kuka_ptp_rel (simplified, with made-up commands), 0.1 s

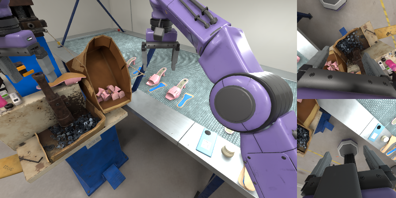R joints 132 -12 27 24 39 -138 75, 584 -57 396, 0 0 -100, 0 -100 0, 94. L joints 153 43 49 76 2 -138 76, 488 326 414, 0 0 -100, 0 100 0, 94. Torso joints 683. Camera 135 -3 617, 76 -3 -64, -3 -100 0

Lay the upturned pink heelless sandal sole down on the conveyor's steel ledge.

R: PTP_REL {A1 -0.22, A2 -0.10, A3 0.03, A4 -0.36, A5 0.13, A6 -0.29, A7 0.20}
L: PTP_REL {A1 -0.06, A2 0.01, A3 0.00, A4 -0.04, A5 -0.03, A6 0.02, A7 -0.05}
L: GRIP(54.0)
